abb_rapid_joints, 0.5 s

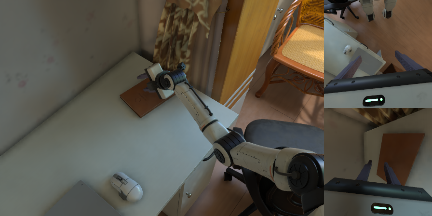R joints 20 36 56 59 9 -53 -100, 385 -857 824, 42 -59 -69, -40 57 -72, 46. L joints 132 -7 -105 57 135 -97 62, 435 -70 1192, 0 0 -100, 0 100 0, 128. Torso joints 374. Camera 387 -19 1777, -6 -59 -80, -100 10 0
T_ROB_R: MoveAbsJ [19.8,36.0,56.2,58.7,8.8,-53.3,-100.0], vmax, fine, tool0;
T_ROB_R: g_MoveTo 46.4;
T_ROB_L: MoveAbsJ [131.7,-7.2,-105.0,57.0,135.1,-97.5,61.6], vmax, fine, tool0;
T_ROB_L: g_MoveTo 128.0;
Set_torso [373.8];

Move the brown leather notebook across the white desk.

T_ROB_R: MoveAbsJ [19.6,35.9,56.3,57.9,9.0,-52.5,-100.1], vmax, fine, tool0;
